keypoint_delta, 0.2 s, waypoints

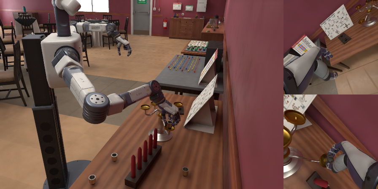R 158 591 984, 0 100 0, 99 0 -13, 22, tips 14 28 124, 24 66 125, 6 65 124, -10 41 57, -22 41 51. L -134 395 1698, 0 100 0, -97 0 24, 55, tips 15 -12 125, 24 -82 125, 6 -82 126, -10 -40 66, -21 -39 59. Base. Camera 769, 1 40 92, 100 -2 0

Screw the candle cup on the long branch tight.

R501500500521500510481500489t504518495i498493498m499493498r500502499l500501499 L501500500495501501503501499t500500500r500500500l500500499 B500500500
